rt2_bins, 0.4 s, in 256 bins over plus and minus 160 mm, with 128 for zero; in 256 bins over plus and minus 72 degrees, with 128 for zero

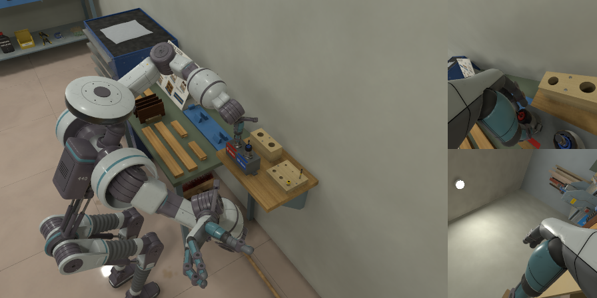R 110 -775 450, 2 -99 16, -97 2 23, 119, tips 21 -14 152, 30 130 154, 6 130 154. L 669 -178 136, 0 -2 -100, -69 -72 1, 38, tips 23 -29 153, 34 -88 154, 9 -89 154. Camera -142 -1095 1217, 45 57 -69, 78 -63 -1

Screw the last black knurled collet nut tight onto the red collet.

0 128 128 128 128 128 128 0 128 128 128 128 128 128 128 128 128 129 128 128 128 127 194 200 129 127 128 128 126 129 129 128 128
